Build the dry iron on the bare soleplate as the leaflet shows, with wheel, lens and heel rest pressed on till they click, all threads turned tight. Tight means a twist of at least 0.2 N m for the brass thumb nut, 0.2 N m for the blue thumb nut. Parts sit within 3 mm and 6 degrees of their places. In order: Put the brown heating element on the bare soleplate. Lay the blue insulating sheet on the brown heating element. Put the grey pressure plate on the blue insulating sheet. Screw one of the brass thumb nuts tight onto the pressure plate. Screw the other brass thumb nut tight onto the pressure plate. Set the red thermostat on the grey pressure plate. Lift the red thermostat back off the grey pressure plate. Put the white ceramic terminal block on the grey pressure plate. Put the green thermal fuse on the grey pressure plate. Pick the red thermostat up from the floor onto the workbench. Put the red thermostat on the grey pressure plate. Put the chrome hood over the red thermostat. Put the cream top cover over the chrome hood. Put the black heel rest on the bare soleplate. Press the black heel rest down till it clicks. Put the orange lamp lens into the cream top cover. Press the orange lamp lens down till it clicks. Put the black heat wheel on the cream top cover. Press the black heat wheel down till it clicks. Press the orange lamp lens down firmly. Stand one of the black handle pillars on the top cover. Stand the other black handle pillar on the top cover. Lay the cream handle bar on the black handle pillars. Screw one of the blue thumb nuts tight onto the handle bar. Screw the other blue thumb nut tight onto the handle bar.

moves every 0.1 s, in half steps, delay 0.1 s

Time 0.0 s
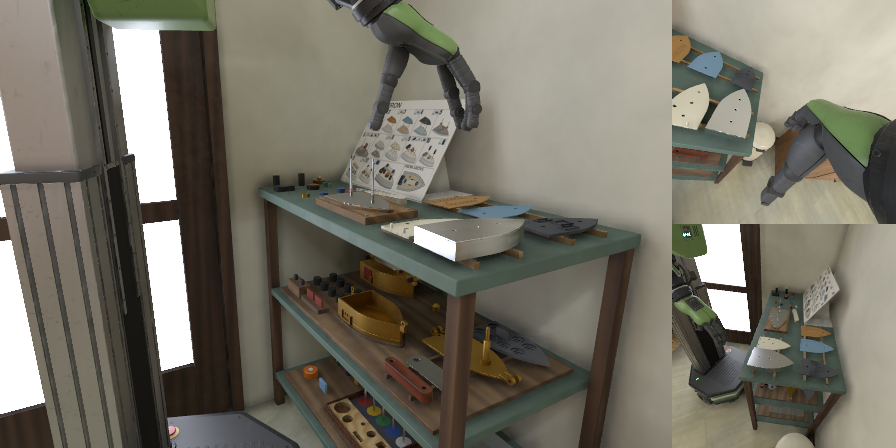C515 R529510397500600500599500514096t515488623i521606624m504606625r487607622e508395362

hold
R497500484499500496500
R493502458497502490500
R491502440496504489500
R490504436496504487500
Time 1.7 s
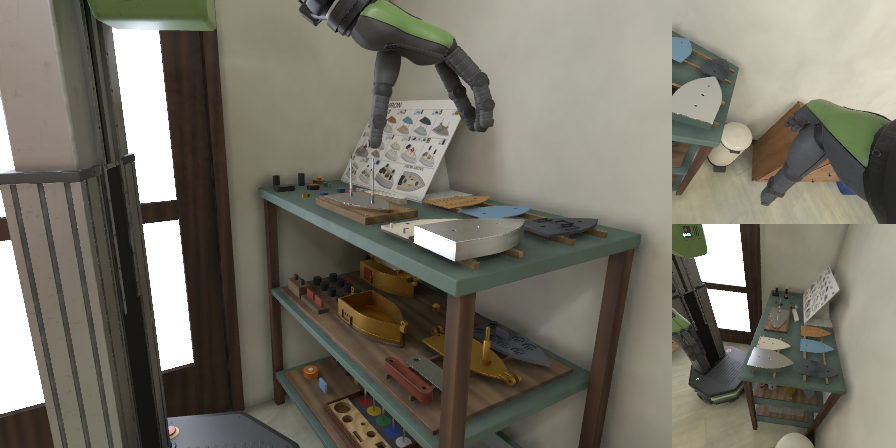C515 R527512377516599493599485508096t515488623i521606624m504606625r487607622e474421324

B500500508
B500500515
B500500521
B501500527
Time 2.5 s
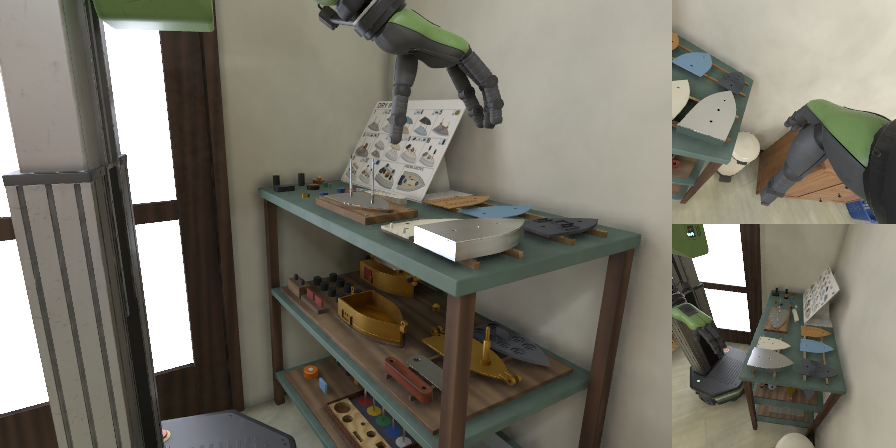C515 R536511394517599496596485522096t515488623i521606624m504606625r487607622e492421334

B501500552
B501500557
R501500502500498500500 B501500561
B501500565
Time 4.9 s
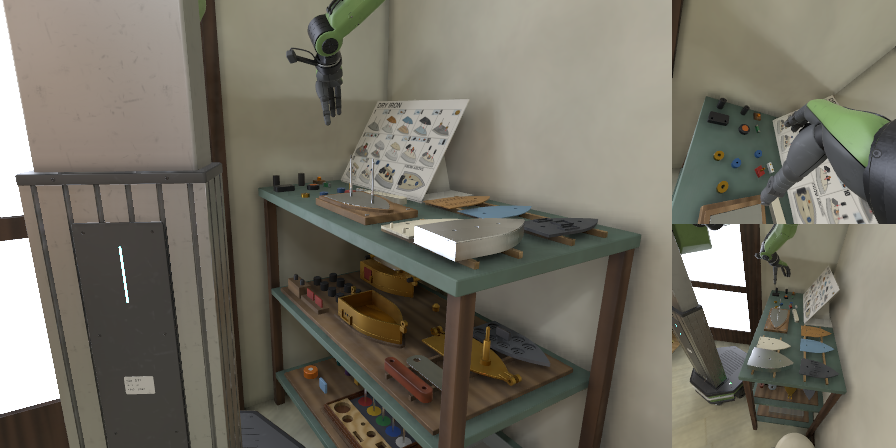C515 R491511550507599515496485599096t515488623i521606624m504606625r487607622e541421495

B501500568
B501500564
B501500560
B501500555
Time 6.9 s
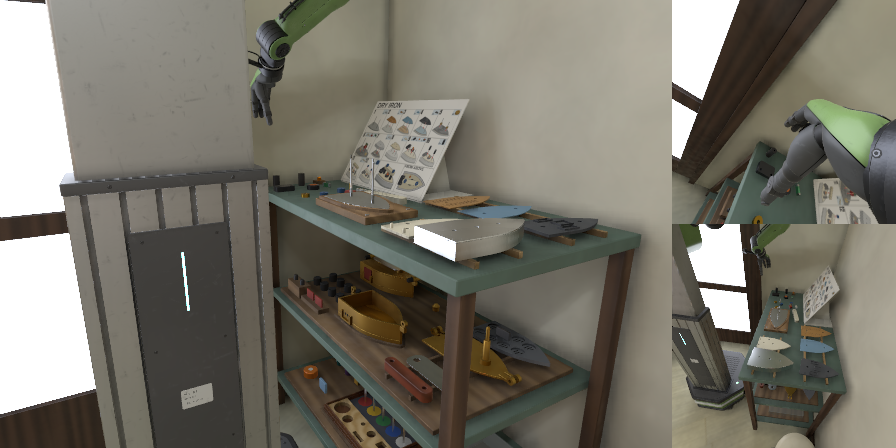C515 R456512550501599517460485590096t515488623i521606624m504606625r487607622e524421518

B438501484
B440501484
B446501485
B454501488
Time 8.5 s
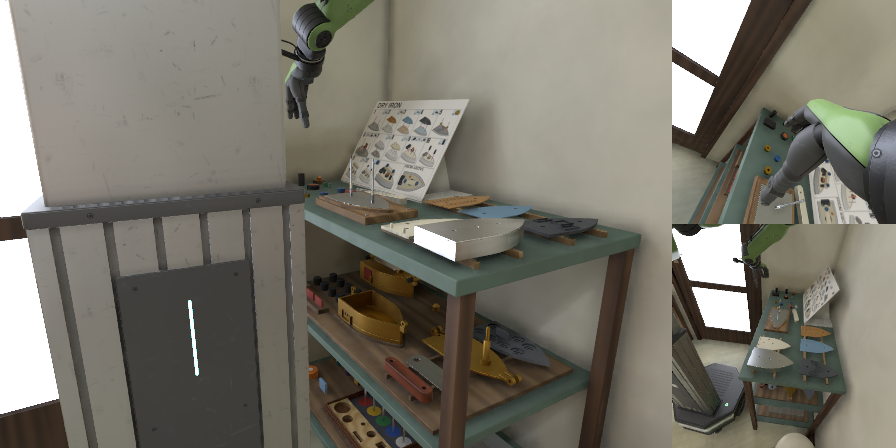C515 R479512516502599517466485593096t515488623i521606624m504606625r487607622e545421479

R499522498e500522500
R500538500e500536500
R498548501e500544500
R498558501e500548500
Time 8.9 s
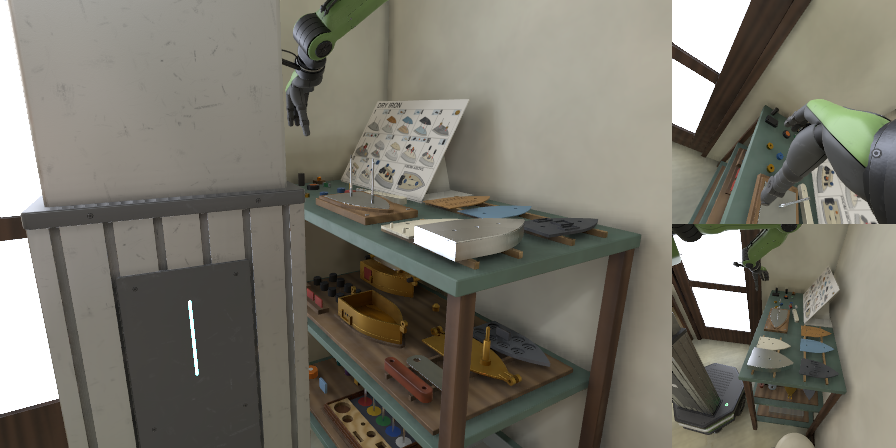C515 R480517516502599517466485593096t515488623i521606624m504606625r487607622e545426479

R497556499e500546500
R497550499e500544500
R496548499e500544500
R496548499e500544500
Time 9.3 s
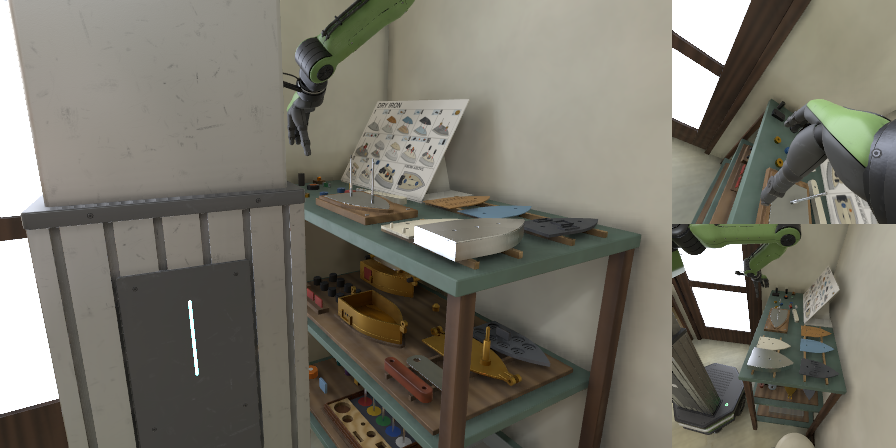C515 R480530516502599516465486593096t515488623i521606624m504606625r487607622e545438479

R496548501e500544500
R496548501e500544500
R497542499e498542501
R497530499e497534503
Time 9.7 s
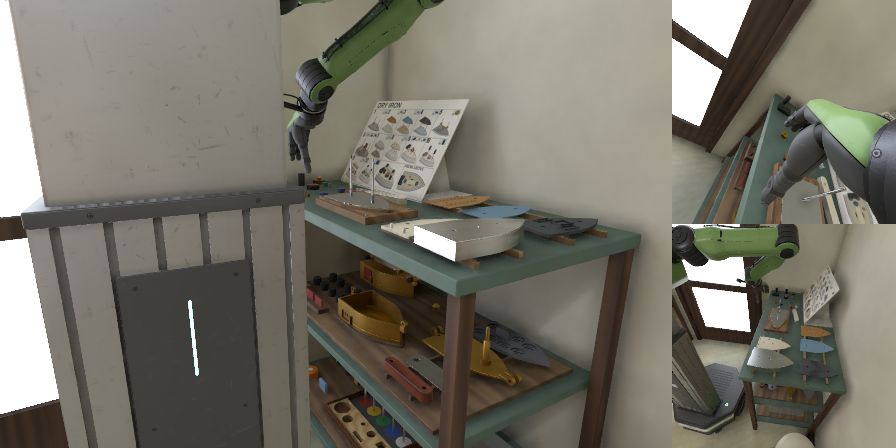C515 R480539516502599516465486593096t515488623i521606624m504606625r487607622e545448479

hold
R498502501
hold
hold
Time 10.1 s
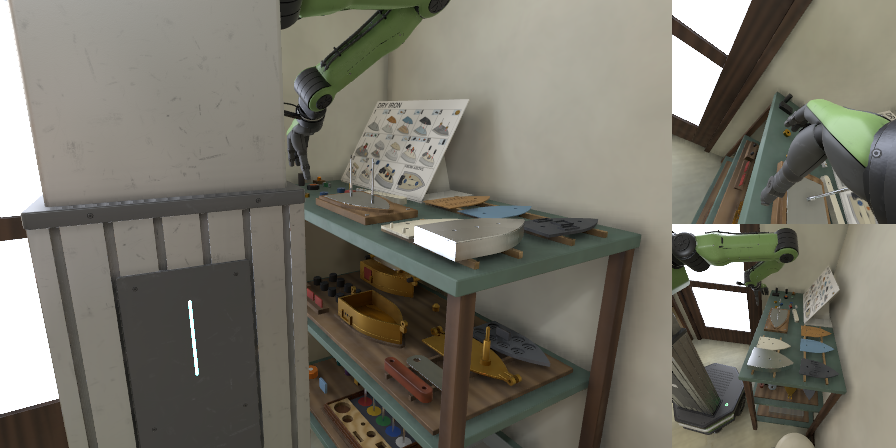C515 R479541516502599517466485593096t515488623i521606624m504606625r487607622e544450480

hold
R514512544503496501500
R529518585503490501500
R543520604501486504500
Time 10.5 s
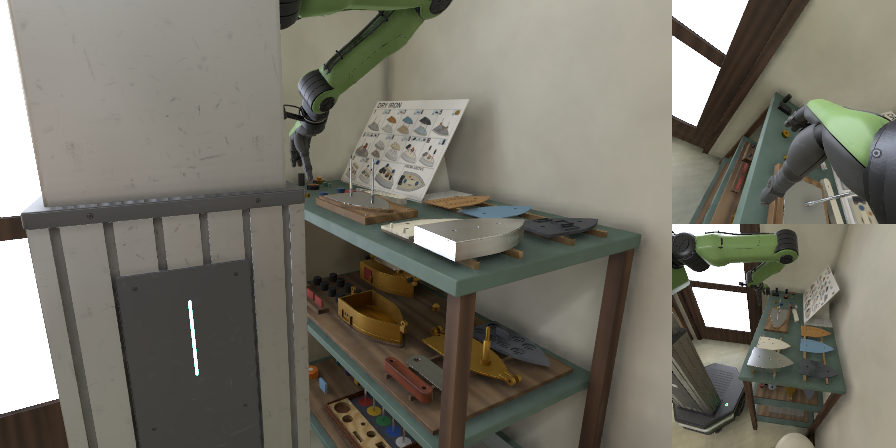C515 R482543524501598518463484591096t515488623i521606624m504606625r487607622e545451479

R552514599499484504500
R561512588498484507500
R569508573496482508500
R576510554492482509500
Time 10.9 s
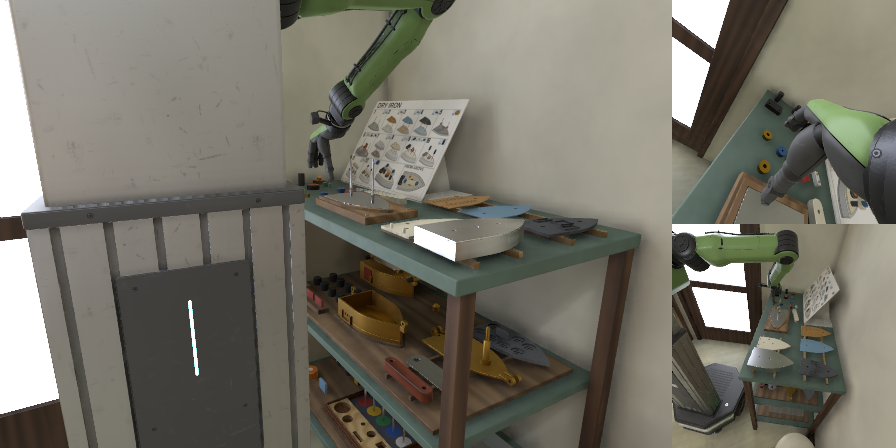C515 R495546543495599515452484586096t515488623i521606624m504606625r487607622e547452477

R584512534491482511500
R591516515491482511500
R597514496492482513500
R601512481490482514500
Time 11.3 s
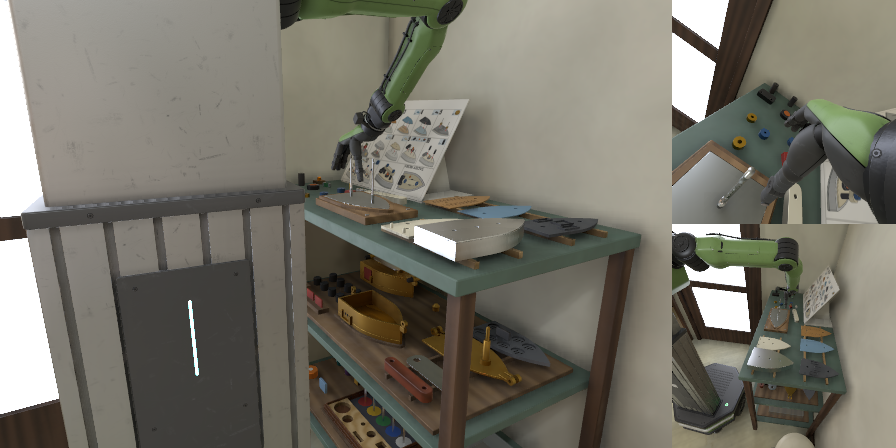C515 R511548548486599508443485581096t515488623i521606624m504606625r487607622e549456474

R604508469489484512500
R601506460491486511500
R597504448493486511500
R595502441492488509500
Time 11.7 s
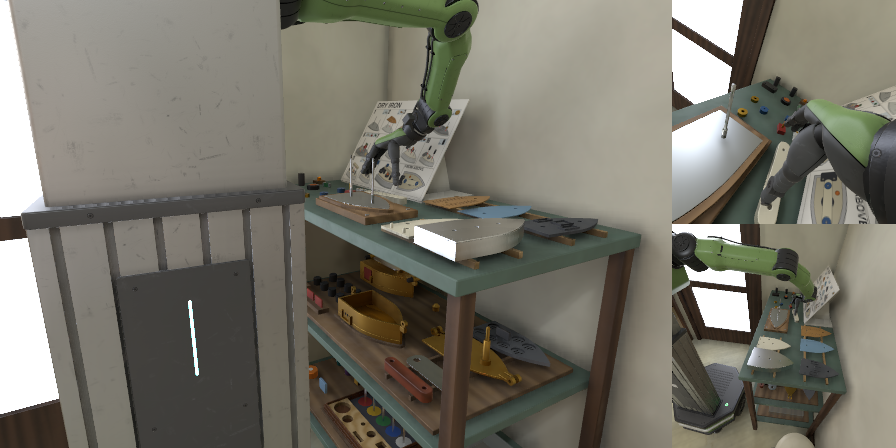C515 R536550539475597499435484574096t515488623i521606624m504606625r487607622e553464468

R591500438492492507500
R589502436492494502500
R586502435494498500500
R587504437492502496500
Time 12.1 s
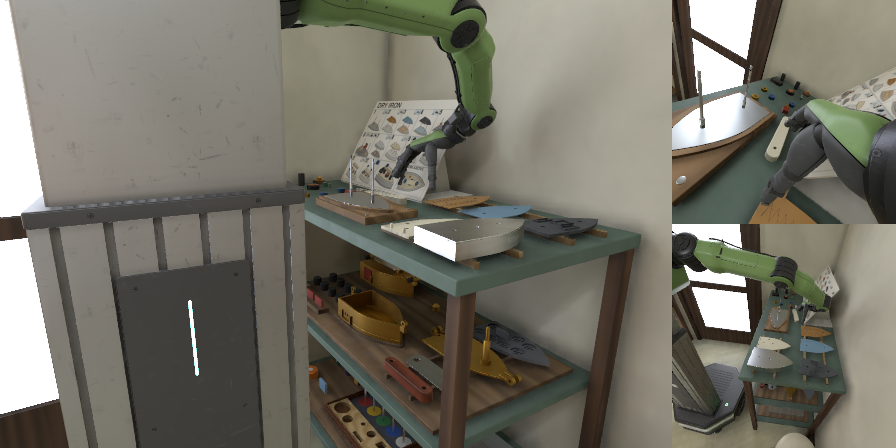C515 R555550525473596494432485572096t515488623i521606624m504606625r487607622e555469463

R587508443495508491500
R581514472496516482500
R572520502498524475500
R553518523500524475500
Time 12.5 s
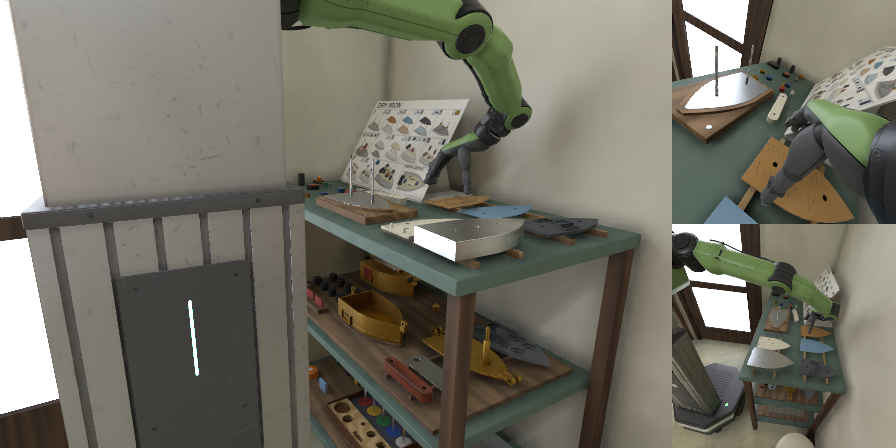C515 R573553518483598494440494580096t515488623i521606624m504606625r487607622e556471460

R534514529502518479500
R517506520502510487500
R504502507
hold
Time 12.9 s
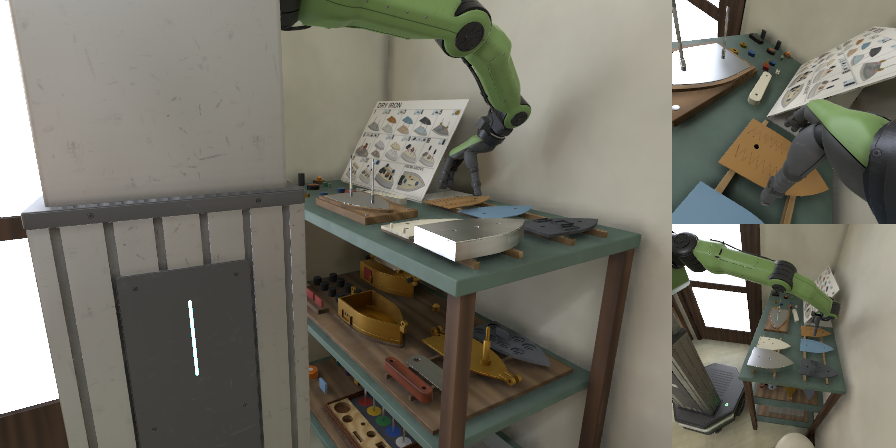C515 R578555522493600496447499585096t515488623i521606624m504606625r487607622e556470461

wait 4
R498500501
hold
hold
hold
R498510501501500497500
R498520501505502494500
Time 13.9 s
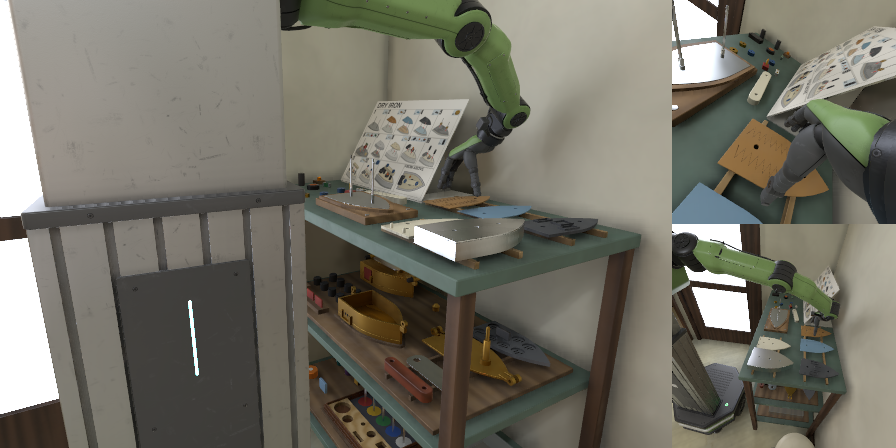C515 R578556523493600497447499585096t515488623i521606624m504606625r487607622e556470461

R498524501505504494500
R500520500505502494500
R500518500503502495500
R498516501503502495500
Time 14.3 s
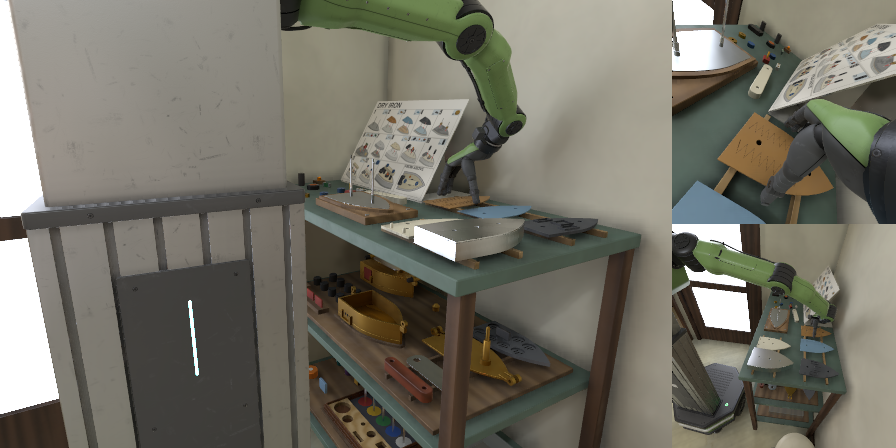C515 R578561523497600500449499586096t515488623i521606624m504606625r487607622e557472459

R498512501501502496500
R500508500501502497500
R500508500501502497500
R500508500
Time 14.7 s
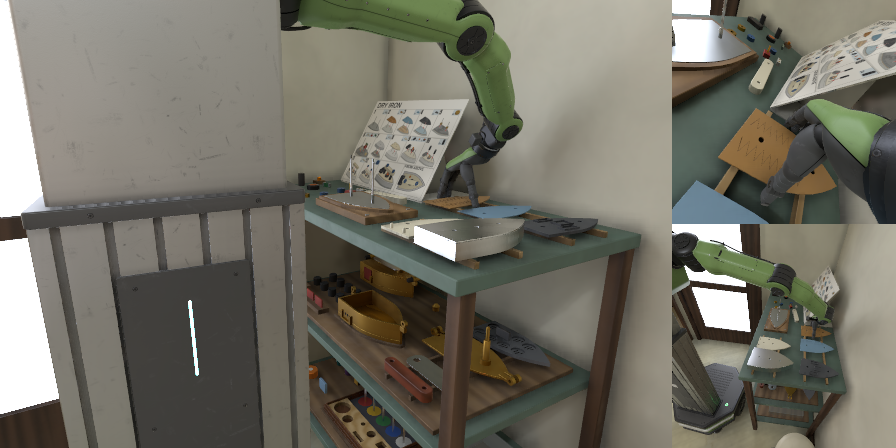C515 R578563523500600501450499587096t515488623i521606624m504606625r487607622e557472458

hold
R500500500
Rt500504501i500496501m500496500r500496500
Rm500495500r500495500
Ri500494501m500495500r500495500
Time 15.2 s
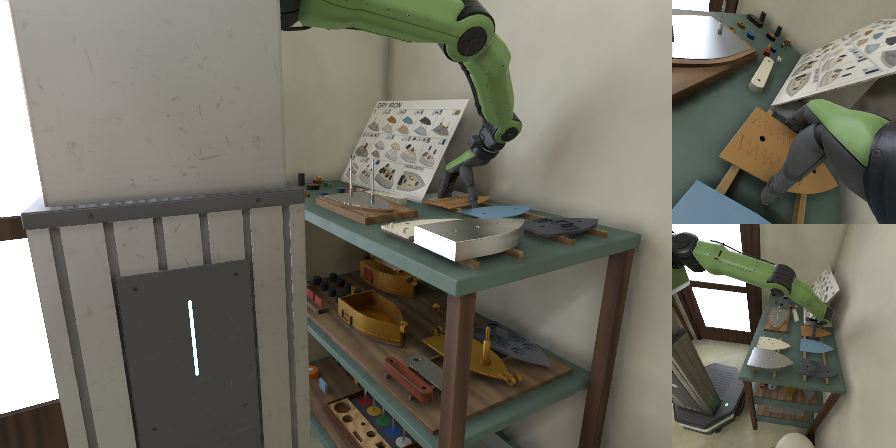C515 R578564523500600501450499587096t515491624i521603625m504603625r488603622e557472458

Rt500505501i500498501m500495500r500495500
Rt500502500i500499500m500495500r500495500
Rm500495500r500495500
Rt500504501i500496501m500499500
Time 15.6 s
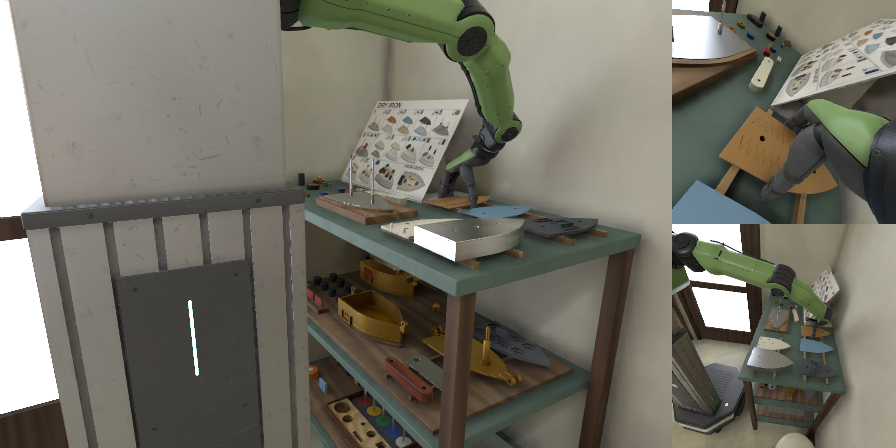C515 R578563523500600501450499587094t515491624i521602625m504599625r488598622e557472458

Rt500512503i500497501
R500500500500500500500t500517503i500496501m500500501
Rt500517503i500495501m500498500
Rt500514502m500496500r500498500
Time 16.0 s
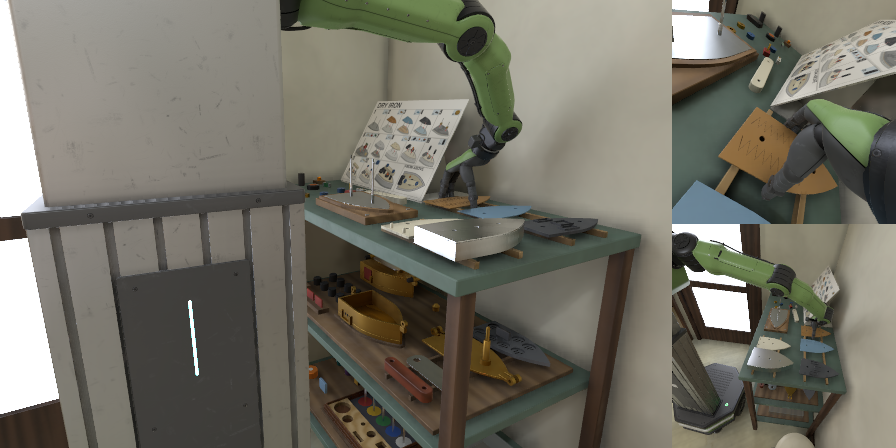C515 R578563523500600501450499587092t516494624i521602625m504600626r487598621e557472458

Rt499511502i500492502m500495500r500496501
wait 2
Rt499513502i500494501r500498500
R500498500
R500494500499498503500
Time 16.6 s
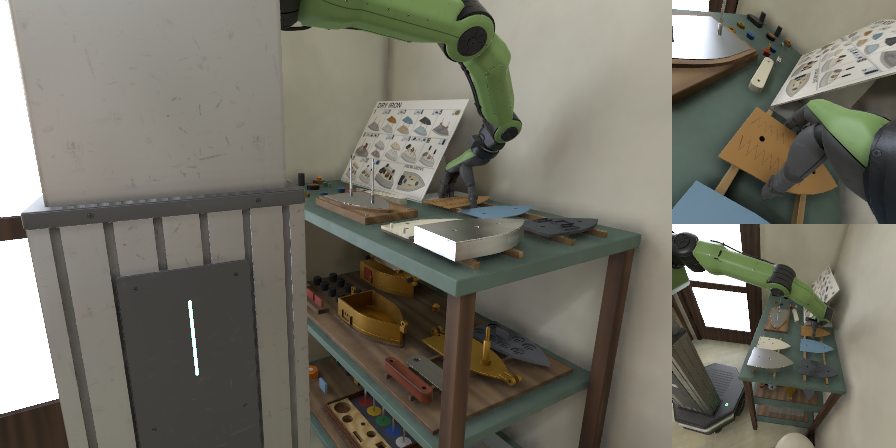C515 R578563523500600501450499587092t515493624i521600626m504599625r487597622e557472458

R500488500
R500484500497498505500
R500482500497496505500
R500474500499488503500
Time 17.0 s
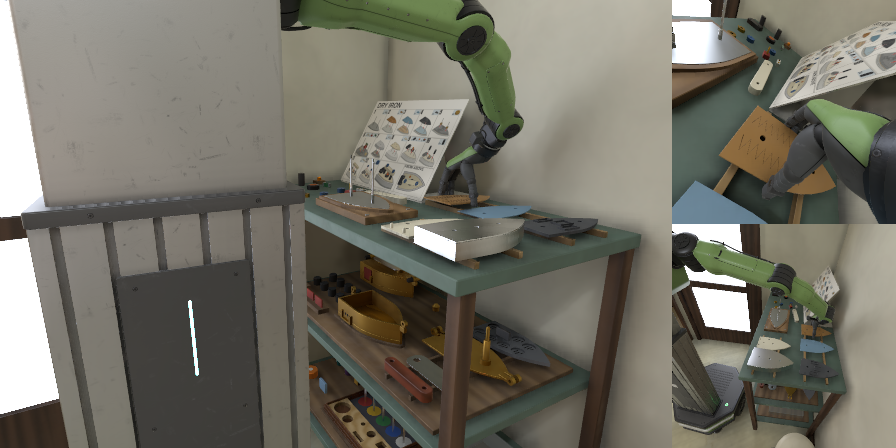C515 R578561523498600500449499586092t515493624i521601625m504599625r487597622e557472459

R498468494499480503500
R495470466494470508500
R492478433492464515500
R495482411498460520500
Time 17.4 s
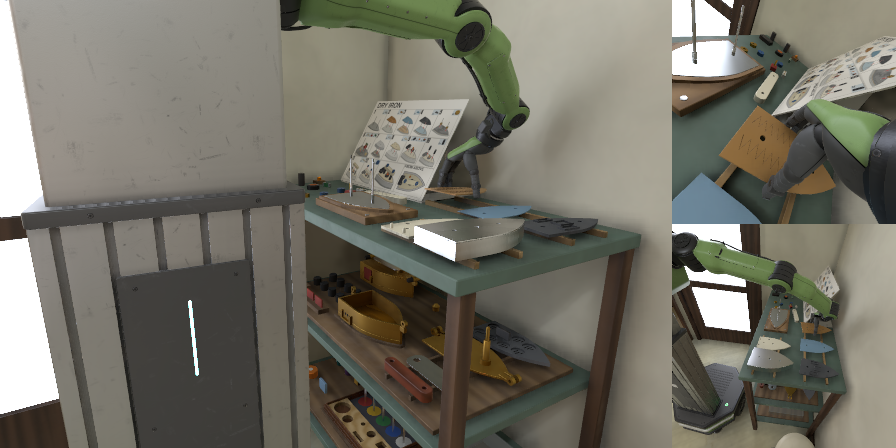C515 R577555518494600496435499576092t515493624i521601625m504599625r487597622e556470460

R501482403505460522500
R505478402509462520500
R503472405509464520500
R503468411506466519500
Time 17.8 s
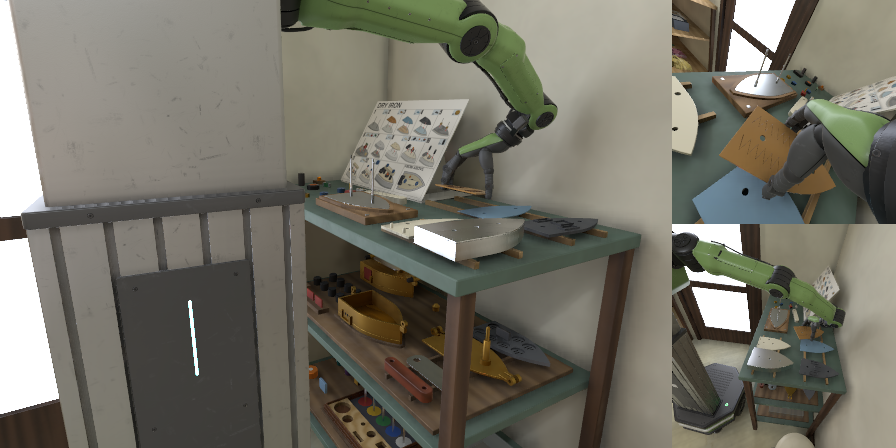C515 R577551501482598496419487557092t515493624i521601625m504599625r487597622e558473455

R504468419505470515500
R502474434504476513500
R499480452501484510500
R500488475500492506500
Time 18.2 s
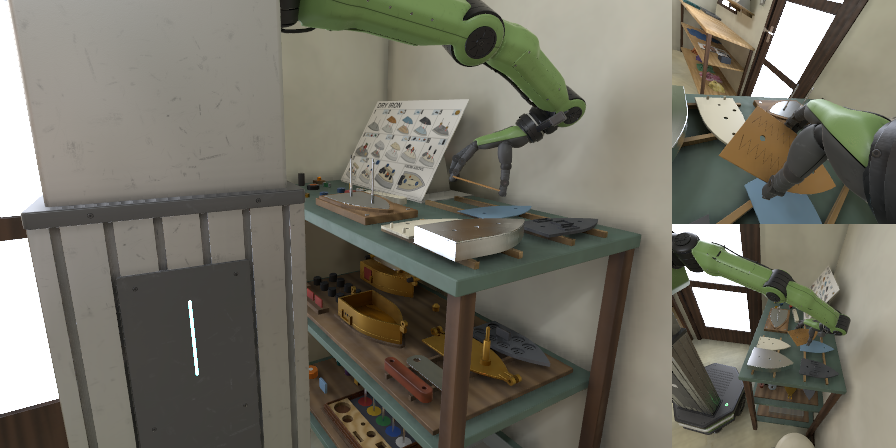C515 R578545483470595496410474536092t515493624i521601625m504599625r487597622e559475451

hold
R497498499500498500500
hold
hold
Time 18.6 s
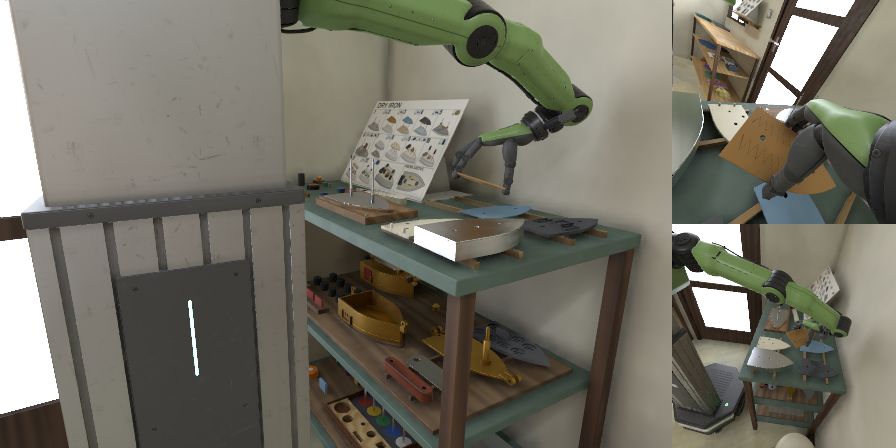C515 R578544480469595495410472533092t515493624i521601625m504599625r487597622e559475450

hold
R500494500
R500484500e500486500
R498474501e500472500
R497464499e500462500
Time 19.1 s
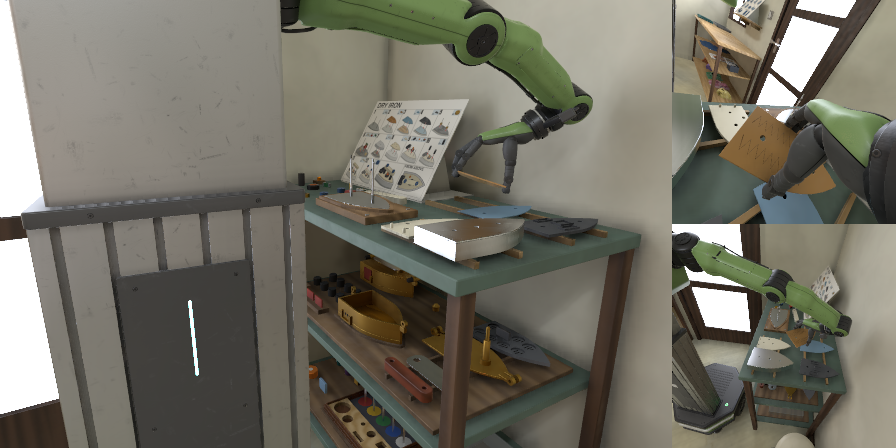C515 R578541481469595495410472533092t515493624i521601625m504599625r487597622e559472451

R499456498i499494501r501497500e500458500
R499446498e501456502
R498444501e499454503
R498448501e501456502
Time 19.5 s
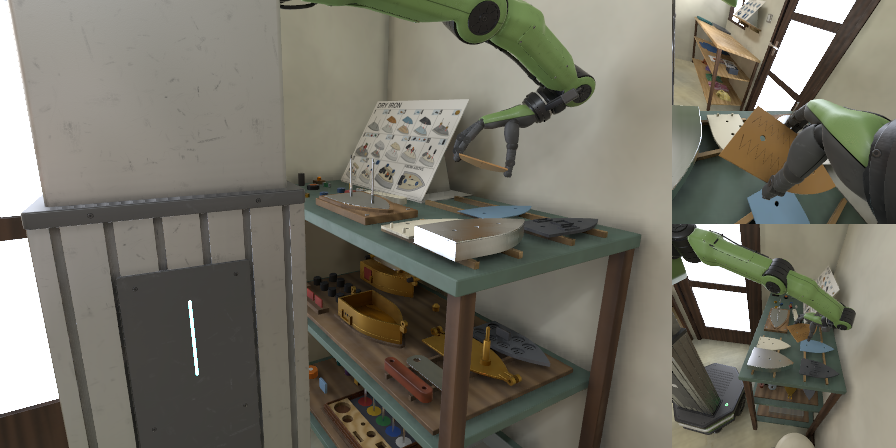C515 R578531480469595495410472533091t515493624i521600625m504599625r488597621e559462451

R497450499e500456500
R497454499e500456500
R497456499e500456500
R497456499e500456500
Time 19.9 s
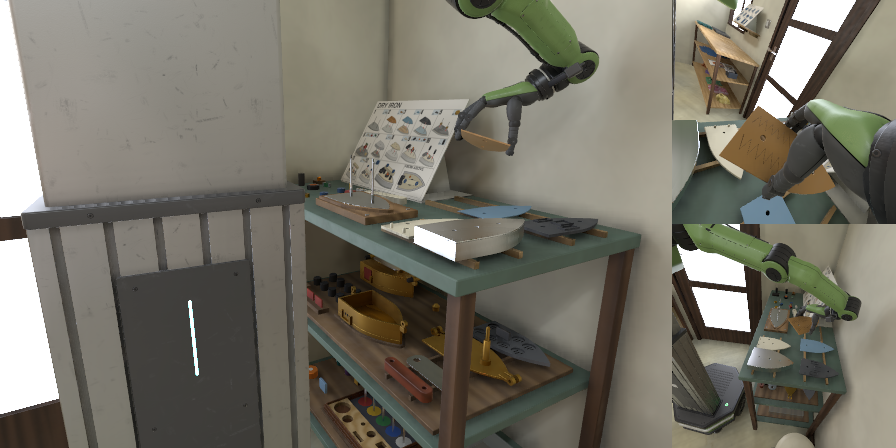C515 R578521481469595495410472533091t515493624i520600625m504599625r488597621e559452451

R497450499e500456500
R497450499e500456500
R497454499e500456500
R497454499e500456500
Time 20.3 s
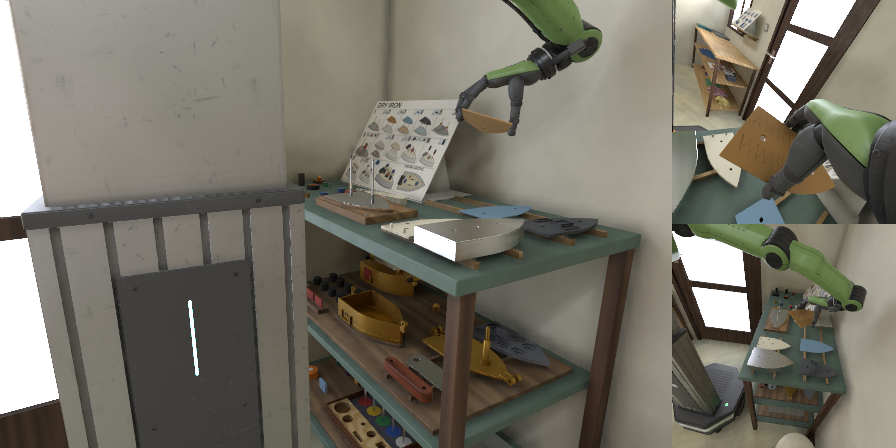C515 R578511481469595495410472533091t515493624i520600625m504599625r488597621e559442451

R497452499e500456500
R497454499e500456500
R497454499e500456500
R497452499e500456500
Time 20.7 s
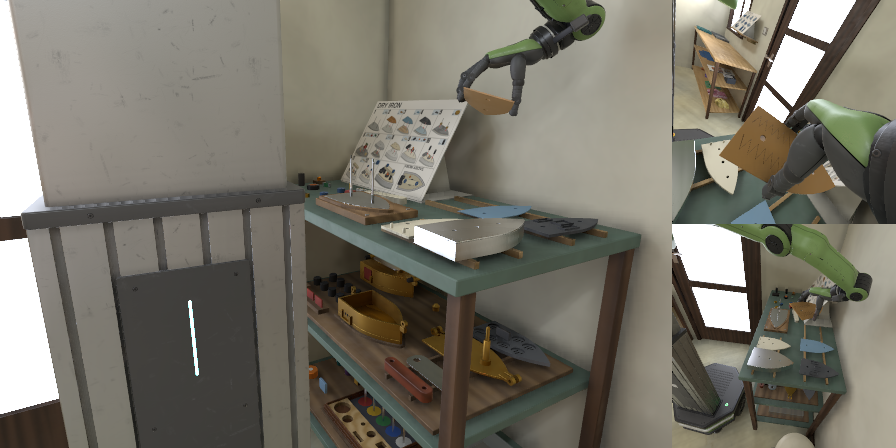C515 R578501481469595495410472533091t515493624i520600625m504599625r488597621e559432451

R498452501e500456500
R498460501e500456500
R497470499e501462497
R497482499e501478497
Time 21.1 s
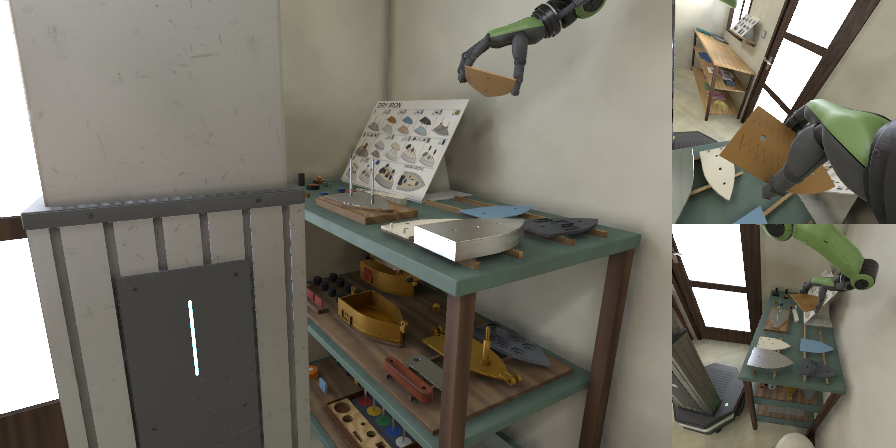C515 R578492481469595495410473533091t515493624i520600625m504599625r488597621e559423450

hold
hold
hold
hold
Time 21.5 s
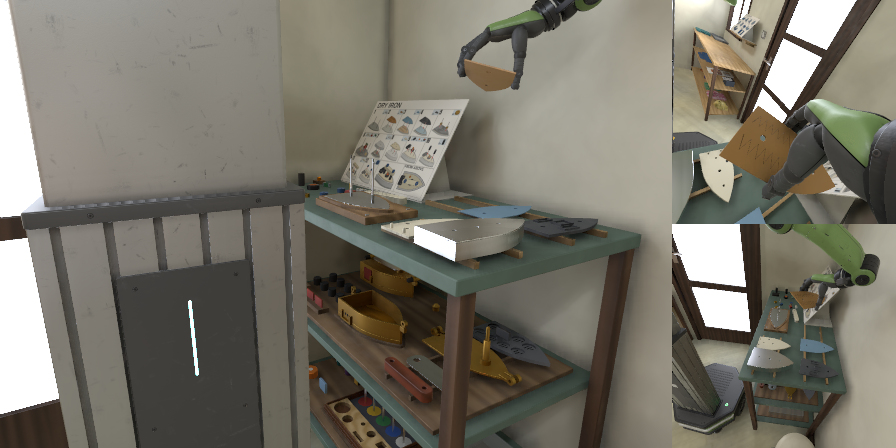C515 R578491481469595495410473533091t515493624i520600625m504599625r488597621e559422450

hold
R494512514497510499500
R487528531495520497500
R480546550492528496500t499512502i501494502m500497500r500496501
